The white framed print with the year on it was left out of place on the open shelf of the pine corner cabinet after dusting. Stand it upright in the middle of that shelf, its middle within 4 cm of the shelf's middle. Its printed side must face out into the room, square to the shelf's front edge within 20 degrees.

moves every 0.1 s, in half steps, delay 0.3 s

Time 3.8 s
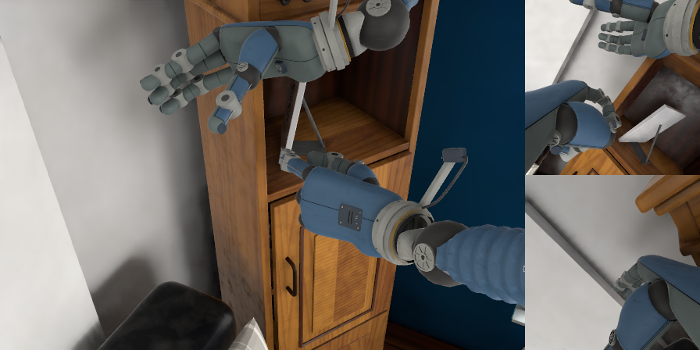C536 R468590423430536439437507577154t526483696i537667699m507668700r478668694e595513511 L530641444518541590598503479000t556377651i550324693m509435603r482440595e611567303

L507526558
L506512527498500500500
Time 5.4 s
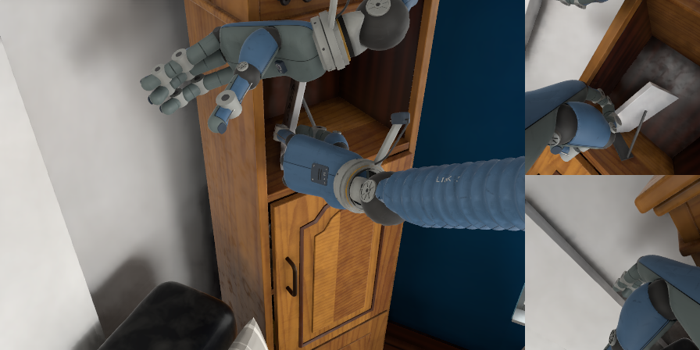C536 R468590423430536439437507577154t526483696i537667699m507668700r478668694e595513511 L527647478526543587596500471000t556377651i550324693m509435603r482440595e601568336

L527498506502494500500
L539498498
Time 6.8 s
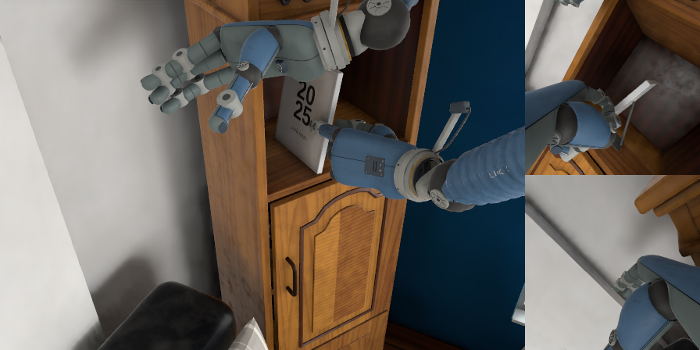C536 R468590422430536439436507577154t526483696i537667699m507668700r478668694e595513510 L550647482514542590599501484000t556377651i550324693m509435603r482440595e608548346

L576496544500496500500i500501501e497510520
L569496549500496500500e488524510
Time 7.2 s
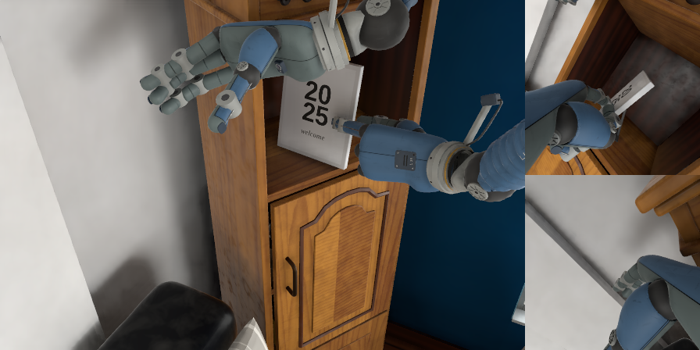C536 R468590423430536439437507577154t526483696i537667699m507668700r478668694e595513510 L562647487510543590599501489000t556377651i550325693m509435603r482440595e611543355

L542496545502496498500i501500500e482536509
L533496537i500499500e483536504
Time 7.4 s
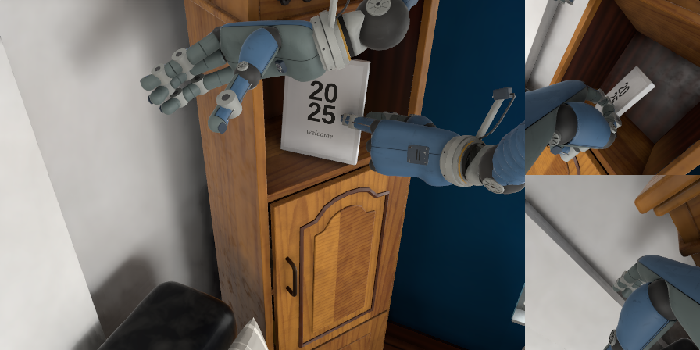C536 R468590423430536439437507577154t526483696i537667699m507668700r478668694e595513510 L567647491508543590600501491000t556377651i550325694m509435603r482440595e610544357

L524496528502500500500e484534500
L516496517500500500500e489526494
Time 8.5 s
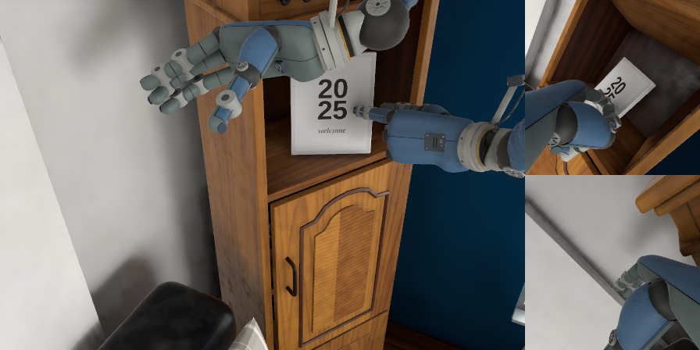C536 R468590423430536439437507577154t526483696i537667699m507668700r478668694e595513510 L573647499506543590600500494000t556377651i550324693m509435603r482440595e608548359

Li500501500
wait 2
L489492482506500499500
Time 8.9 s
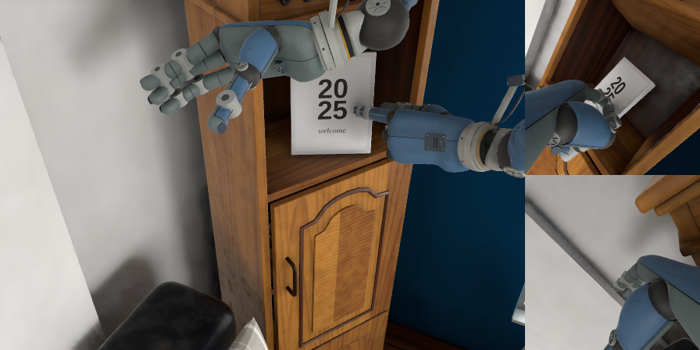C536 R468590423430536439437507577154t526483696i537667699m507668700r478668694e595513510 L573647499506543590600500494000t556377651i550324693m509435603r482440595e608548359

L471486467512500500500
L437476460518500499500
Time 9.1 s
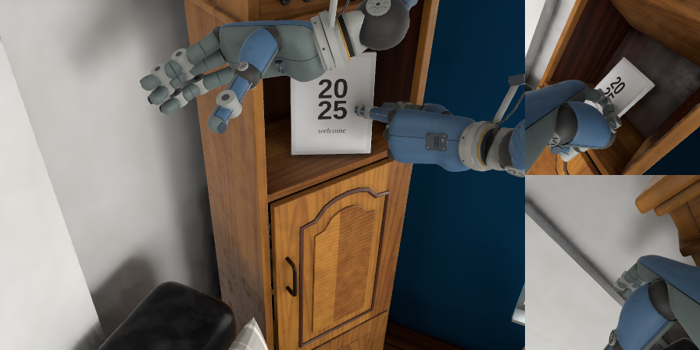C536 R468590423430536439437507577154t526483696i537667699m507668700r478668694e595513510 L574647499506543590600500494000t556377651i550325693m509435603r482440595e608548359

L412466464520500499500
L394460478518500499500i500499500
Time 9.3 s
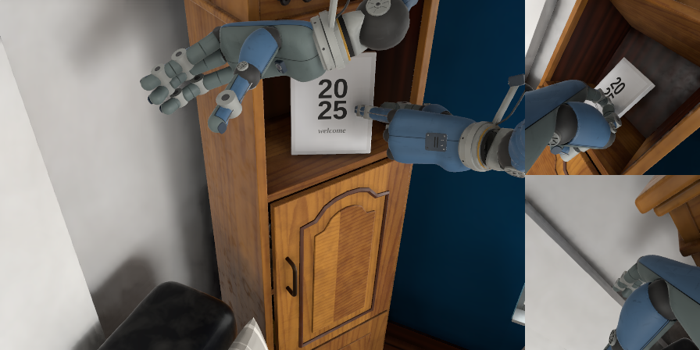C536 R468590423430536439437507577154t526483696i537667699m507668700r478668694e595513510 L572646497506541591600500494000t556377651i550325693m509435603r482440595e607550356

L389456487518498499500e480566444
L388456493516498498500e481572455
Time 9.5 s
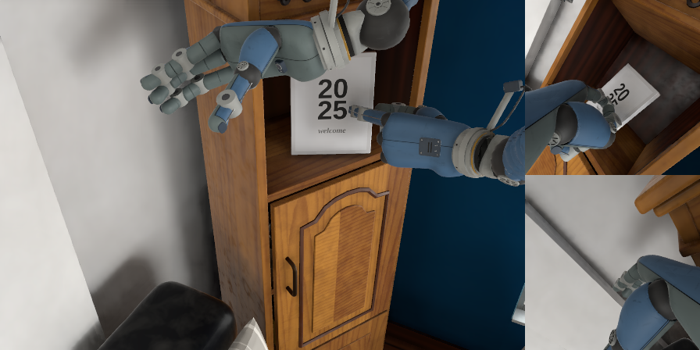C536 R468590423430536439437507577154t526483696i537667699m507668700r478668694e595513510 L566644494506535593600500494000t556377651i550325693m509435603r482440595e605555348

L389454495516496498500e481578465
L398458492516496500500e483580467
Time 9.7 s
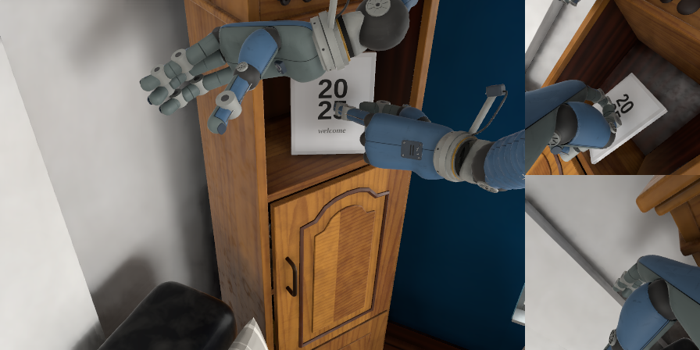C536 R468591422430536439437507577154t526483696i537667699m507668700r478668694e595513510 L556640493507531595600500493000t556377651i550324693m509435603r482440595e603560343

L412464491516496500500e486578476
L443476489e490558486
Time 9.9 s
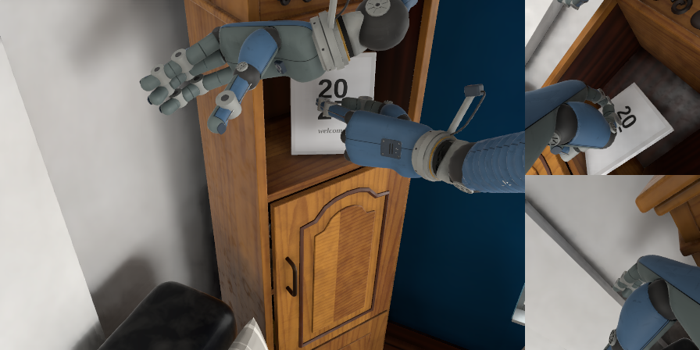C536 R468590423430536439437507577154t526483696i537667699m507668700r478668694e595513510 L547637494507526596600499493000t556377651i550324693m509435603r482440595e602566339

hold
hold
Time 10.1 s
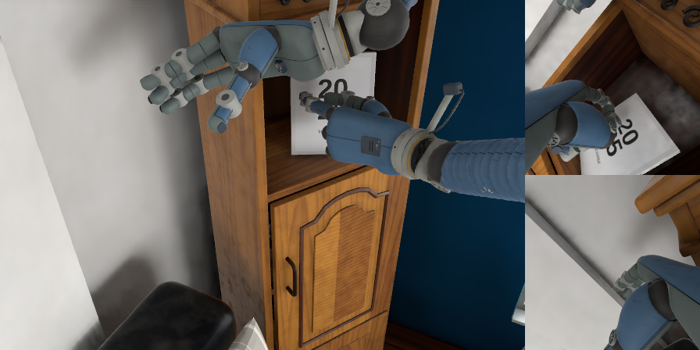C536 R468590423430536439437507577154t526483696i537667699m507668700r478668694e595513510 L539634493507523597600500493000t556377651i550324693m509435603r482440595e601572337

hold
L504494501502496500500
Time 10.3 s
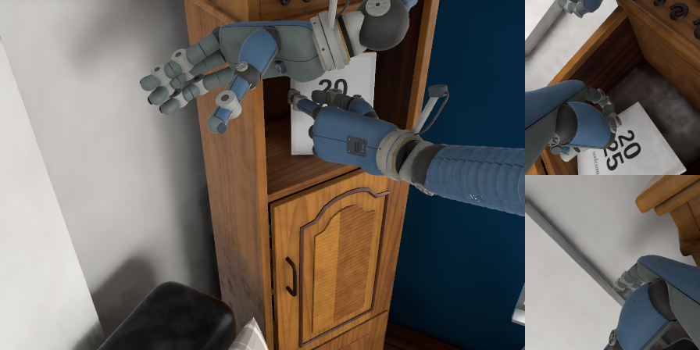C536 R468591422430536439437507577154t526483696i537667699m507668700r478668694e595513510 L535633493507520598600500493000t556377651i550324693m509435603r482440595e600575335

hold
hold
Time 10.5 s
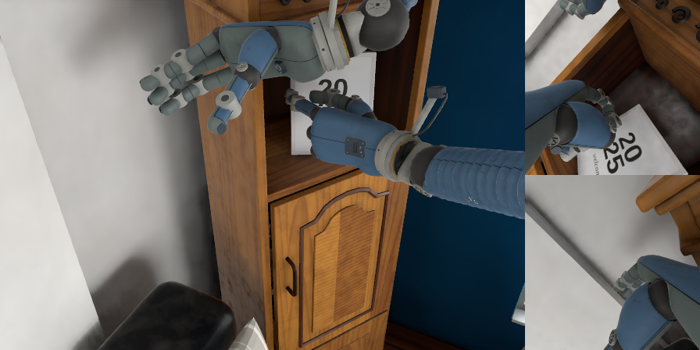C536 R468590423430536439437507577154t526483696i537667699m507668700r478668694e595513511 L535632492506520598600500494000t556377651i550324693m509435603r482440595e600575335

hold
hold
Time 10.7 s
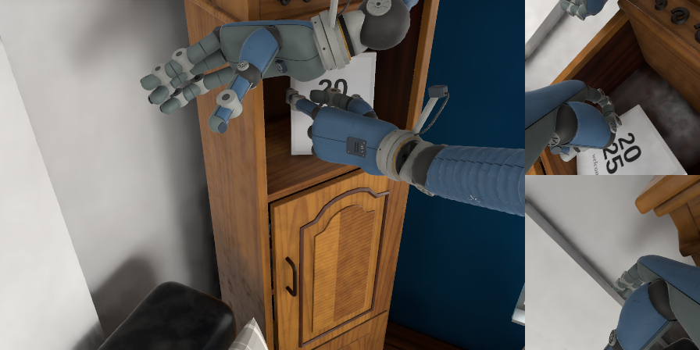C536 R468590423430536439437507577154t526483696i537667699m507668700r478668694e595513511 L535632493505519598600500495000t556377651i550324693m509435603r482440595e600574336

hold
Lt500512515i498496498m500500508r500500502
Lt499554544i494488492m499487542r499500520
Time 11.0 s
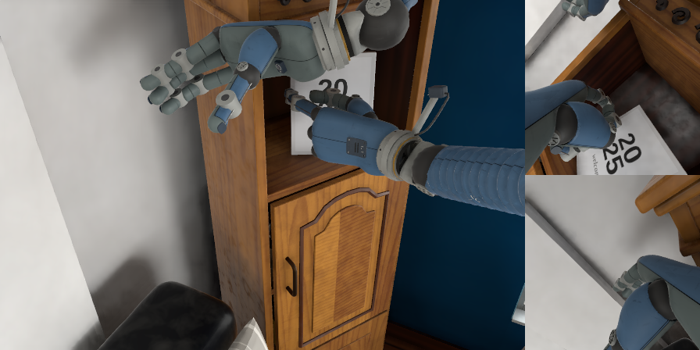C536 R468590423430536439437507577154t526483696i537667699m507668700r478668694e595513511 L535632493505519598600500495000t556377651i550324693m509435603r482440595e600574336

Lt486620545i490482485m499441572r497473566
Lt475645510i490482484m498389562r496408581
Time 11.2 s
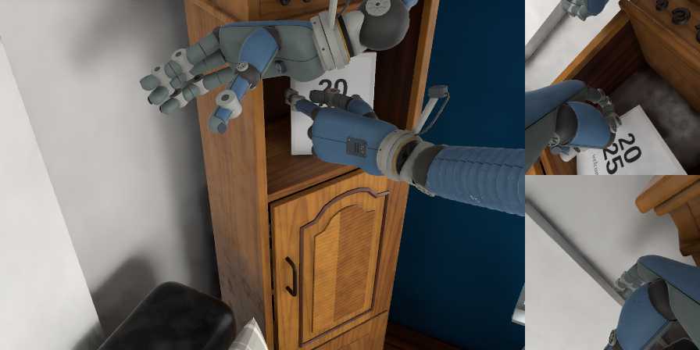C536 R468590423430536439437507577154t526483696i537667699m507668700r478668694e595513511 L535632493505519598600500495000t556379655i550323692m509436605r482440595e600574336

Lt475612480i493488488m498383522r497366545
Lt488556476i497494493m498426494r499391501
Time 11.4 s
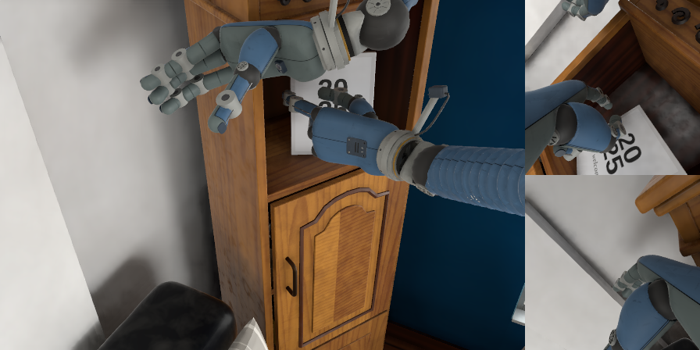C536 R468590423430536439437507577154t526483696i537667699m507668700r478668694e595513511 L535632493505519598600500495044t554436696i544312685m509419652r481439626e600574336

Lt500522485m500471491r501449485
Lt493508492i500499499m500492496r501486493
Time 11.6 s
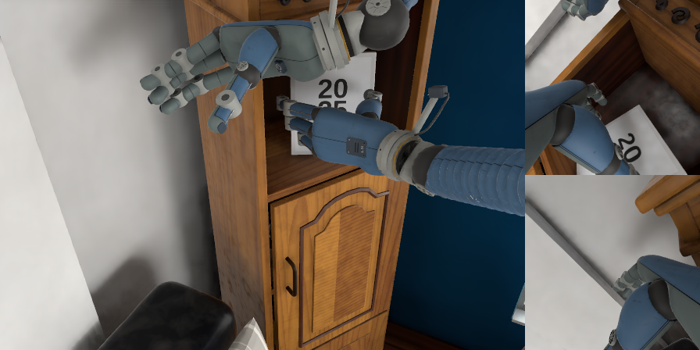C536 R468590423430536439437507577154t526483696i537667699m507668700r478668694e595513511 L535632493505519598600500495153t533530688i538302675m507329683r477351683e600575336

Lt500503496
Lt497495504i500509510m500509510r500506508
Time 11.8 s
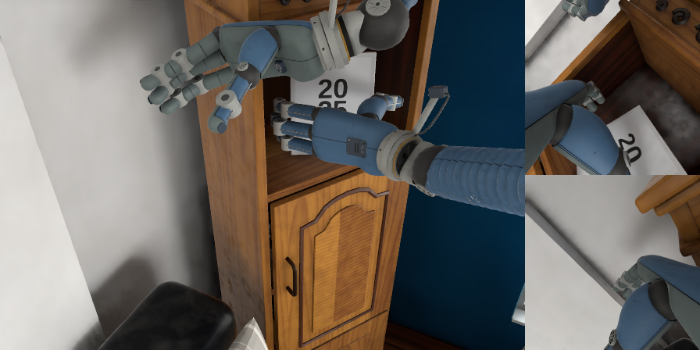C536 R468590423430536439437507577154t526483696i537667699m507668700r478668694e595513511 L535632493505519598600500495153t532549677i537300672m507302675r478302669e600574336

Lt495488508m500508510
Lt496490507i500509509m500509509r500509508
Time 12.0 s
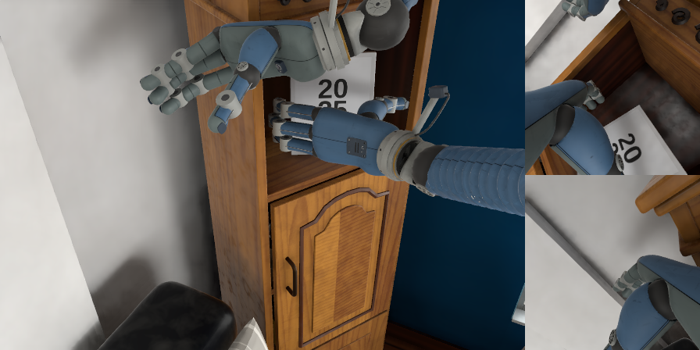C536 R468590423430536439437507577154t526483696i537667699m507668700r478668694e595513511 L535632493505519598600500495153t530552675i537300672m507300673r478299668e600574336

Lm500504503
hold
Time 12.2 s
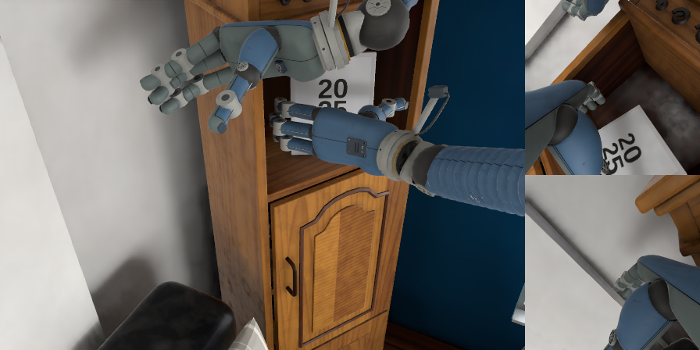C536 R468590423430536439437507577154t526483696i537667699m507668700r478668694e595513511 L535632493505519598600500495153t528546680i537307680m507307682r478304675e600575336

hold
hold
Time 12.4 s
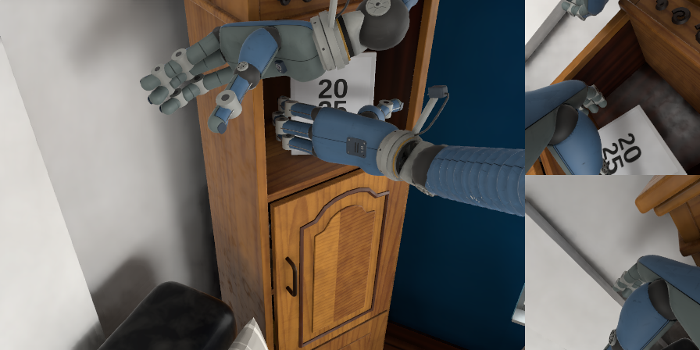C536 R468590423430536439437507577154t526483696i537667699m507668700r478668694e595513511 L535632493505519598600500495153t526541683i537310683m507310684r478308678e600575336

hold
hold
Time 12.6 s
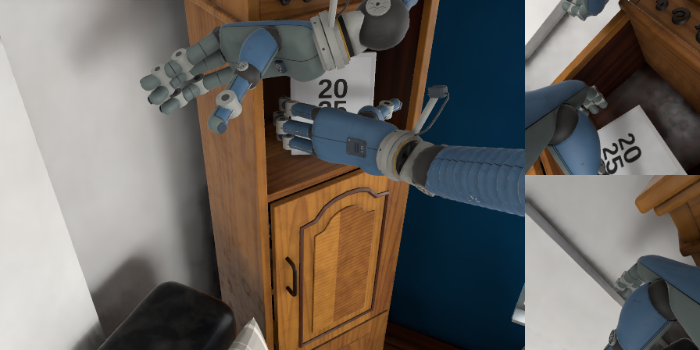C536 R468590423430536439437507577154t526483696i537667699m507668700r478668694e595513511 L535632493505519598600500495153t527540683i537311683m507310685r478309678e600574336

hold
L501500518
L498504538
L496510564
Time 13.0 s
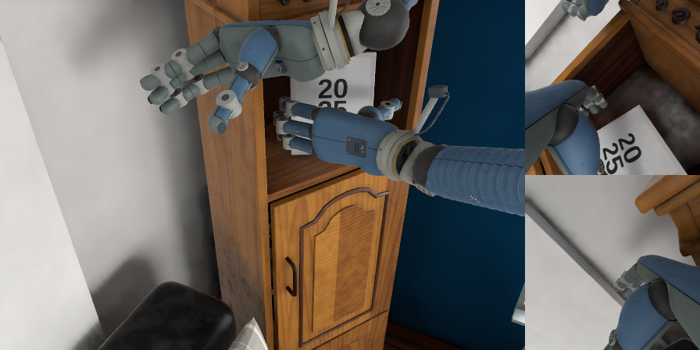C536 R468590423430536439437507577154t526483696i537667699m507668700r478668694e595513511 L535632493505519598600500495153t527540683i537311683m507310685r478309678e600574336

L497512574
L499512575498498502500
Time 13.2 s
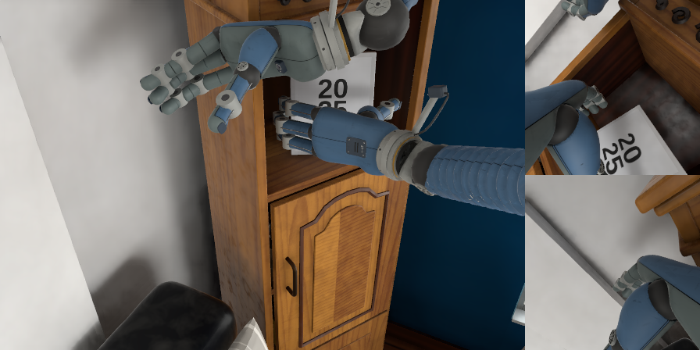C536 R468590423430536439437507577154t526483696i537667699m507668700r478668694e595513511 L535633495505519598600500495153t527540683i537311683m507310685r478309678e600575338

L502508565
L505506549
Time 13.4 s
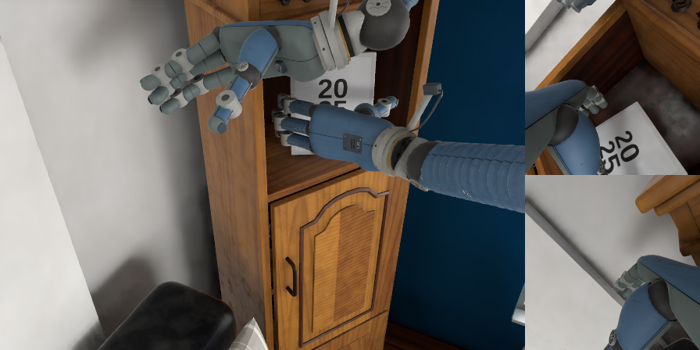C536 R468590423430536439437507577154t526483696i537667699m507668700r478668694e595513510 L534634501506519598600500494153t527540683i537311683m507310685r478309678e599578344

L507502535
L505500521
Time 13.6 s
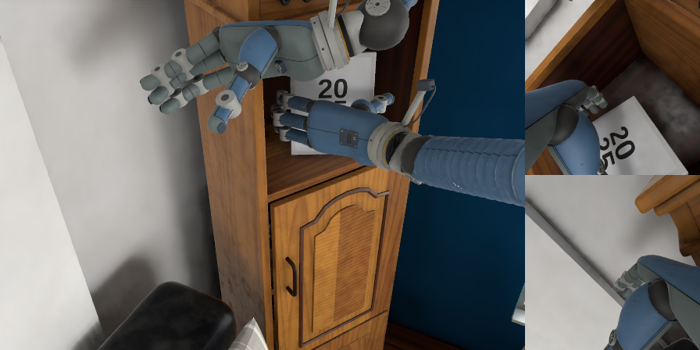C536 R468590423430536439437507577154t526483696i537667699m507668700r478668694e595513510 L534635507506520598600500494153t527540683i537311684m507310685r478309678e599578350

L505498509500498500500
hold
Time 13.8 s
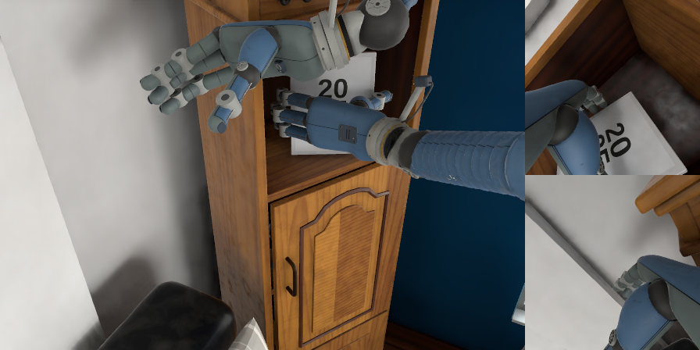C536 R468590423430536439437507577154t526483696i537667699m507668700r478668694e595513510 L534636511505520598600500494153t527540683i537311684m507310685r478309678e599579353

hold
hold
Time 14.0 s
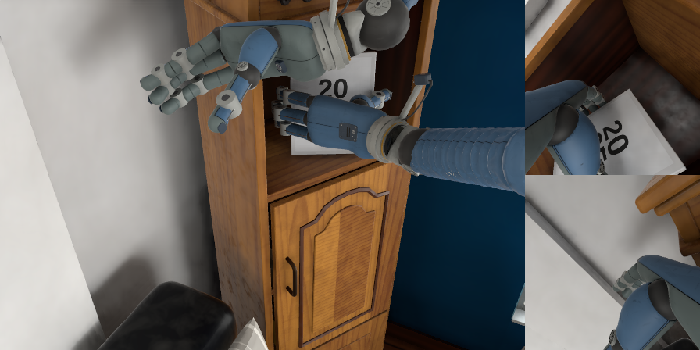C536 R468590423430536439437507577154t526483696i537667699m507668700r478668694e595513510 L534636512505520598600500495153t527540683i537311684m507310685r478309678e599578355

hold
hold
Lt500495503i500510508m500509507r500508507
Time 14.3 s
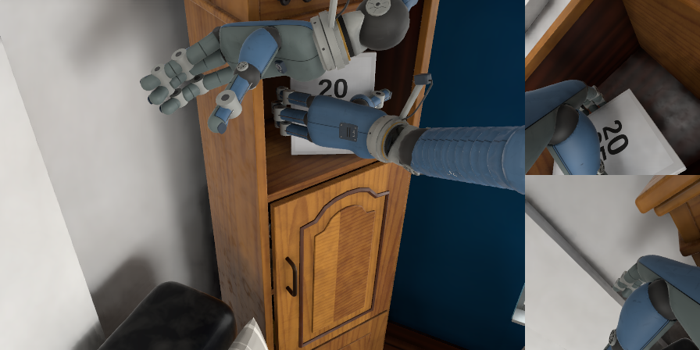C536 R468590423430536439437507577154t526483696i537667699m507668700r478668694e595513510 L534636512505520598600500495153t527540683i537311684m507310685r478309678e599578355

Lt500490506i500513510m500512510r500512510
Li500515510m500512509r500513509
Lt500500501i500502500m500513508r499513508
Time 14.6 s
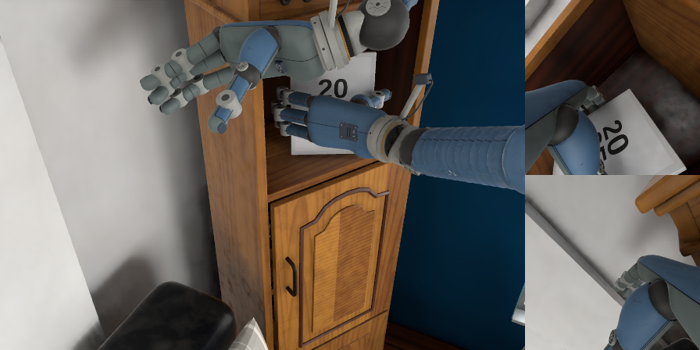C536 R468590423430536439437507577154t526483696i537667699m507668700r478668694e595513510 L534636512505520598600500495153t527539684i537313686m507312687r478311680e599578355

L504496501t500505496i500507502m500501499r499507504
Lt501496500i500509503m500499498r500501500
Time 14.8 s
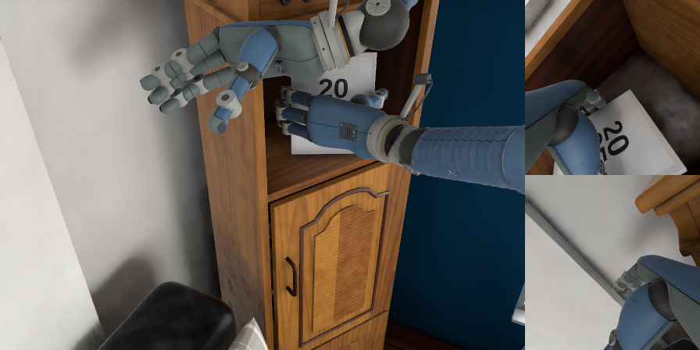C536 R468590423430536439437507577154t526483696i537667699m507668700r478668694e595513510 L534636512505520598600500495153t526534687i537319691m507322694r479320687e599578355

Lt500486505i500512505m500500498r500502500
Lt500484507i500511504m500504500r500501500
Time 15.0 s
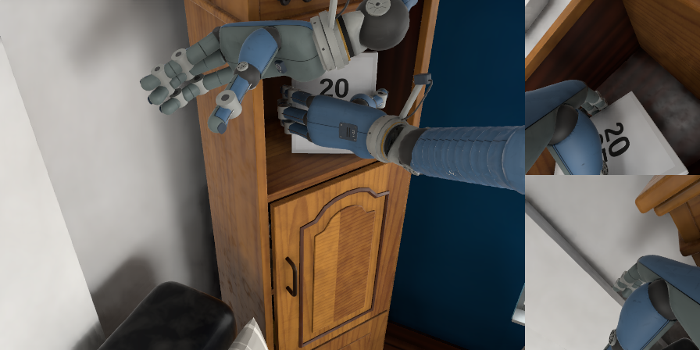C536 R468590423430536439437507577154t526483696i537667699m507668700r478668694e595513510 L534636512505520598600500495153t526537685i537322692m507326697r478326691e599578355

L504492499t500485505i499516506m500508503
L502486498t499486504i499518507m500508503r501502501
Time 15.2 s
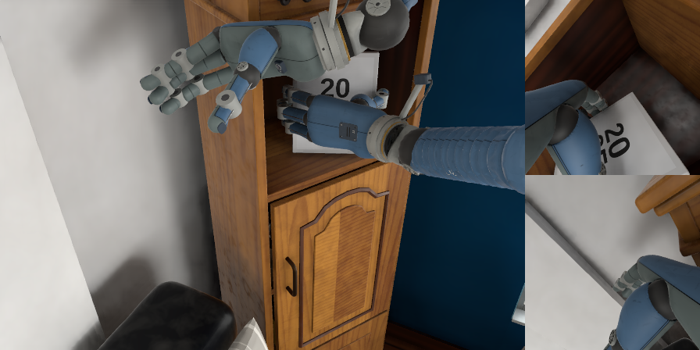C536 R468590423430536439437507577154t526483696i537667699m507668700r478668694e595513510 L534636512505520598600500495153t527534686i537324693m507324694r478325690e599578355

L502478500r501503501
L498472502t498488503
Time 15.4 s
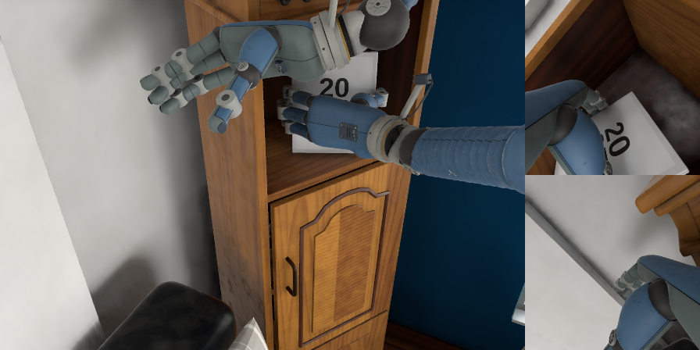C536 R468590423430536439437507577154t526483696i537667699m507668700r478668694e595513510 L534636512505520598600500495153t528530689i537322693m507324694r478325690e599578355

L496472501
hold
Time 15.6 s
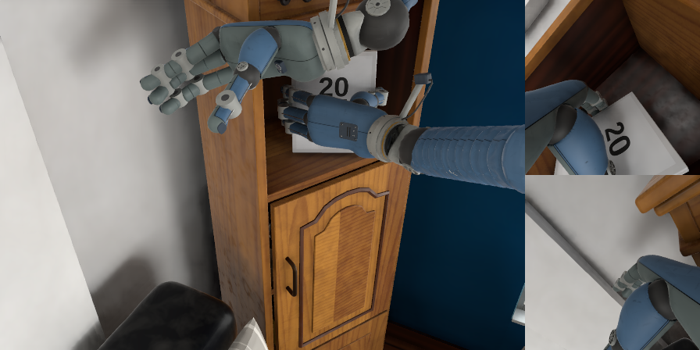C536 R468590423430536439437507577154t526483696i537667699m507668700r478668694e595513510 L534635513505520598600500495153t527529689i537321693m507324695r478324690e599578355

hold
L504492499
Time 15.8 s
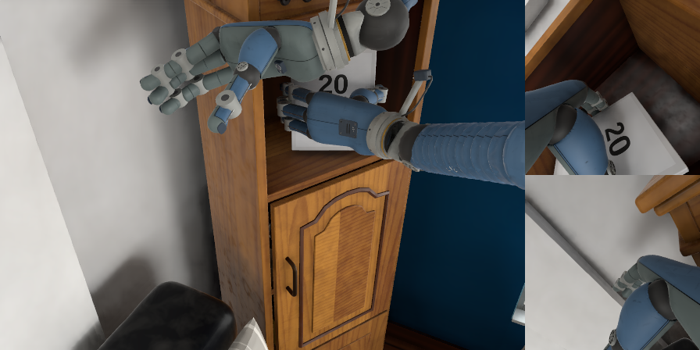C536 R468590423430536439437507577154t526483696i537667699m507668700r478668694e595513510 L533633513505520598600500495153t527529689i537321693m507324695r478324690e599576356

hold
hold
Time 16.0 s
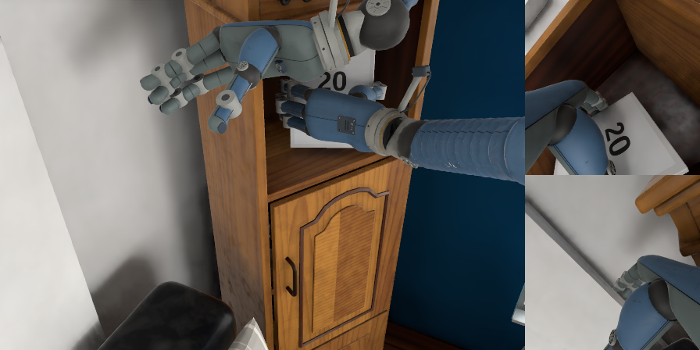C536 R468590423430536439437507577154t526483696i537667699m507668700r478668694e595513510 L533633513505520598600500495153t527529689i537321693m507324695r478324690e599576356

hold
L500494502500490500500
L493492507502480500500
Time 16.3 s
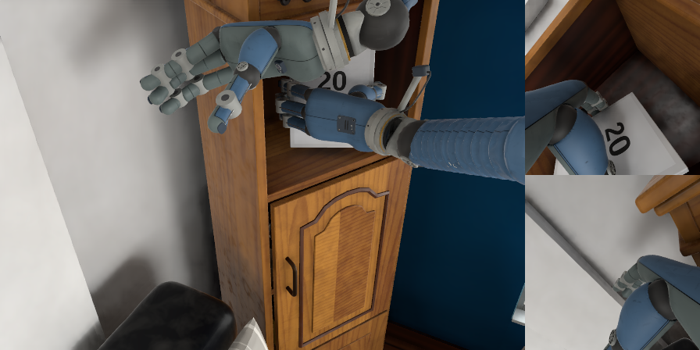C536 R468590423430536439437507577154t526483696i537667699m507668700r478668694e595513510 L533632513505520598600500495153t527529689i537321693m507324695r478324690e599575356

L488490512502468502500t498489503m501509502e512474569
L483490516502462502500e511488574
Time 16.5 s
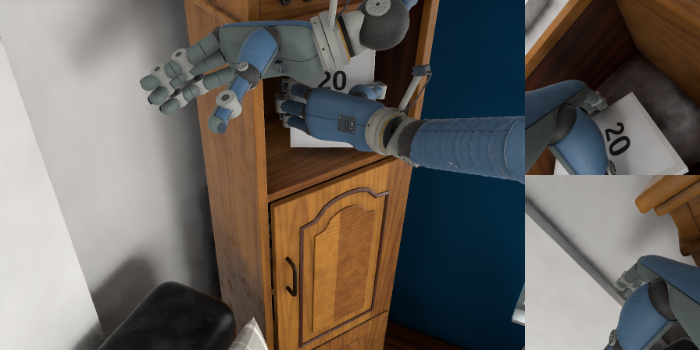C536 R468590423430536439437507577154t526483696i537667699m507668700r478668694e595513510 L533632513504520598600500495153t527529689i537321693m507324695r478324690e599575356

L483492518500458502500e508510570
L481496517500458502500e499548557
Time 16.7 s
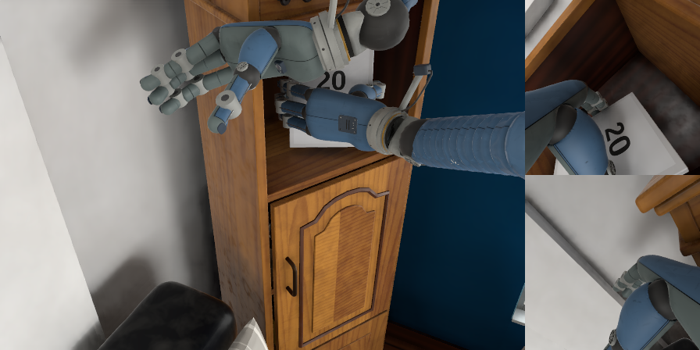C536 R468590423430536439437507577154t526483696i537667699m507668700r478668694e595513510 L531632513498519598600500502153t527529689i537321693m507324695r478324690e600572361

L483500516500462502500e490590537
L488504514502466502500e485632518
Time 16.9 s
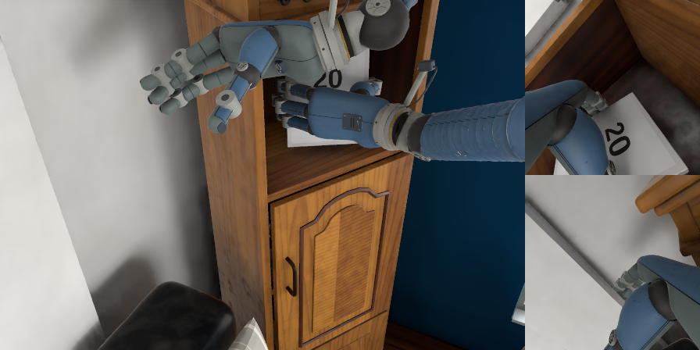C536 R468590423430536439437507577154t526483696i537667699m507668700r478668694e595513510 L529632515487518597599501513153t527530689i537321693m507324695r478324690e601571367

L488506510502470500500e485660506
L495506507504476501500e493662505
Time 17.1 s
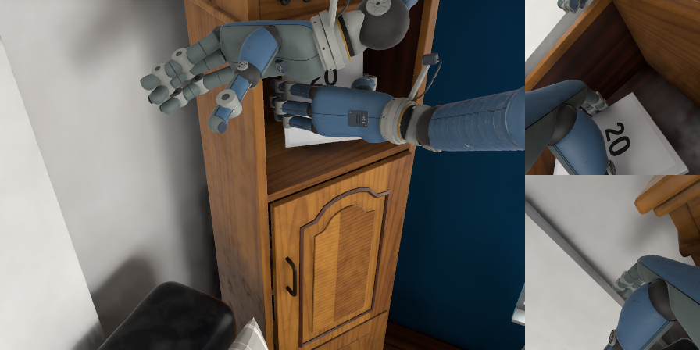C536 R468590423430536439437507577154t526483696i537667699m507668700r478668694e595513510 L527631516475519595597502525153t527530689i537321693m507324696r478324690e601575370

L499508504504480501500e503660507
L504508503504484503500e513664508
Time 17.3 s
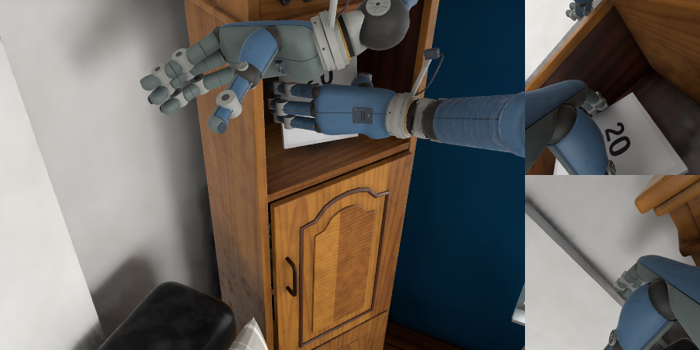C536 R468590423430536439437507577154t526483696i537667699m507668700r478668694e595513510 L525632517465519592594502535153t527530689i537321693m507324696r478324690e600586371

L502510500504488503500t497489503i499520507e521662509
L500514498504492503500e521626509
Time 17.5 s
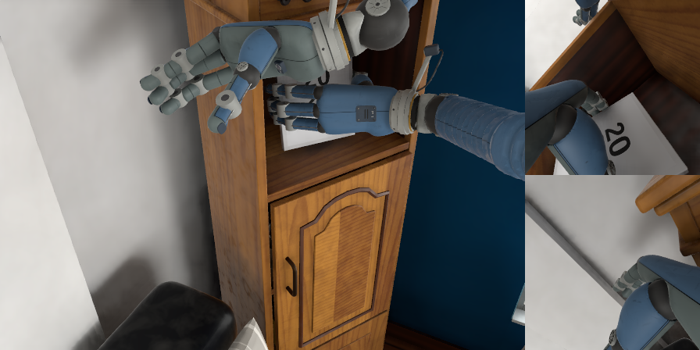C536 R468590423430536439437507577154t526483696i537667699m507668700r478668694e595512510 L523633518459519589591502542153t527530689i537321693m507324696r478324690e599598371

L499512496e515574506
L503508496e509536505
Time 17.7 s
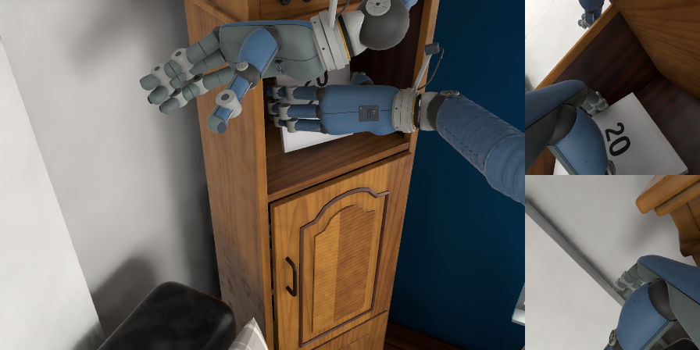C536 R468590423430536439437507577154t526483696i537667699m507668700r478668694e595513510 L523634518454520587589502546153t527530689i537321693m507324696r478324690e601611372

hold
L504500501502500500500
